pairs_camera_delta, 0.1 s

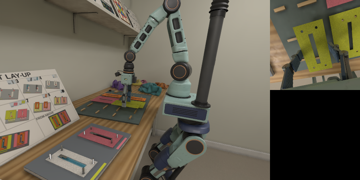R -53 75 856, -8 97 24, 24 -22 95, 88. Base. Camera 359, 6 -97 -24

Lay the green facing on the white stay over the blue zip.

position x=-13 y=-4 z=-44 rotation rx=-0.2 ry=+1.1 rz=-0.2 grip=-5
